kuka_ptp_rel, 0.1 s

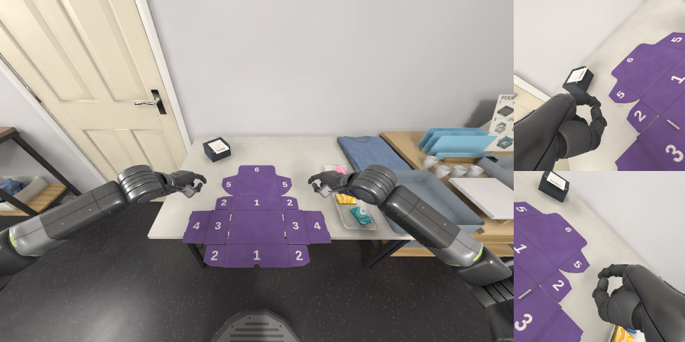R joints 37 52 -36 122 40 -76 37, 470 -223 939, 10 2 -100, 97 20 10, 0, tips 32 78 95, 29 110 121, 5 40 64, -10 38 59, -22 37 54. L joints 52 60 -56 122 42 -67 47, 470 221 939, 10 -2 -99, -97 21 -11, 0, tips 33 -78 95, 29 -110 121, 6 -41 64, -10 -38 59, -22 -38 54. Torso joints 312. Base. Head 0 41. Camera 89 0 1408, 73 0 -68, 0 -100 0

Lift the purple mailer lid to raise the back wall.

L: PTP_REL {A1 0.08, A2 -0.02, A3 -0.01, A4 -0.08, A5 0.17, A6 -0.06, A7 -0.06}
L: GRIP(0.5)
